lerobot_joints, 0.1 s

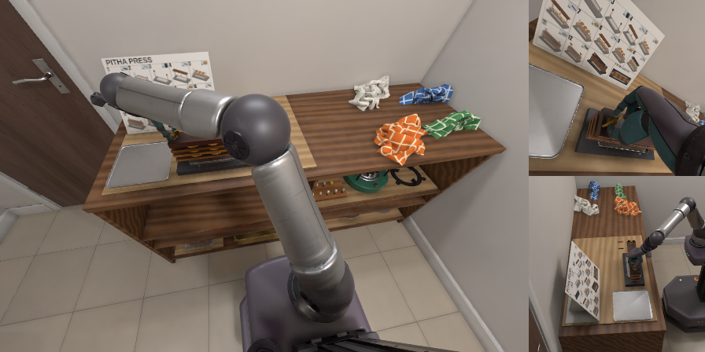R joints -34 36 17 62 -45 69 72, 575 364 172, 0 0 -100, 97 -25 0, 12, tips 15 28 124, 15 65 125, 6 43 74, -10 40 66, -21 39 59. Torso joints 542. Base. Camera 15 142 600, 60 -11 -80, -17 -99 0
{"j1.pos": -33.8, "j2.pos": 35.9, "j3.pos": 16.9, "j4.pos": 62.2, "j5.pos": -45.1, "j6.pos": 68.5, "j7.pos": 72.4, "grip.pos": 12, "thumb_x.pos": 14.9, "thumb_y.pos": 27.7, "thumb_z.pos": 123.9, "index_x.pos": 15.0, "index_y.pos": 65.3, "index_z.pos": 125.2, "middle_x.pos": 6.4, "middle_y.pos": 43.2, "middle_z.pos": 74.3, "ring_x.pos": -9.6, "ring_y.pos": 39.8, "ring_z.pos": 65.7, "little_x.pos": -21.4, "little_y.pos": 39.4, "little_z.pos": 59.3, "t1.pos": 542.5, "forward.pos": 0.0, "left.pos": 0.0, "turn_left.pos": 0.0}

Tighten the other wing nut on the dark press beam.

{"j1.pos": -39.1, "j2.pos": 41.2, "j3.pos": 12.4, "j4.pos": 53.1, "j5.pos": -45.1, "j6.pos": 81.3, "j7.pos": 84.7, "grip.pos": 4, "thumb_x.pos": 15.9, "thumb_y.pos": 34.7, "thumb_z.pos": 121.9, "index_x.pos": 16.0, "index_y.pos": 57.3, "index_z.pos": 123.1, "middle_x.pos": 6.4, "middle_y.pos": 43.2, "middle_z.pos": 73.3, "ring_x.pos": -9.7, "ring_y.pos": 40.8, "ring_z.pos": 64.7, "little_x.pos": -21.4, "little_y.pos": 39.4, "little_z.pos": 58.3, "t1.pos": 542.4, "forward.pos": -0.1, "left.pos": -0.1, "turn_left.pos": 0.0}
